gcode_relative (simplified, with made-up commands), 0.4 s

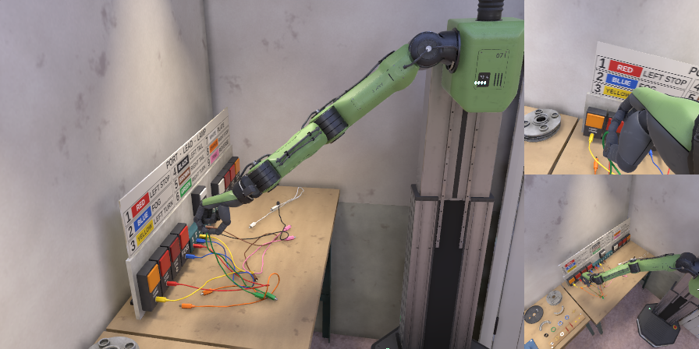R 427 -755 249, 32 -27 -91, -26 -95 19, 0, tips 18 38 106, 20 50 109, 7 45 63, -10 43 56. Base. Camera 1496 -434 877, -91 -14 -39, -13 99 -4

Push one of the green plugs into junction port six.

G91 G1 X-5.8 Y-45.2 Z25.1 A-5.7 B-3.5 C7.0 S0.0
M100 (thumb) -0.3 -0.9 1.0
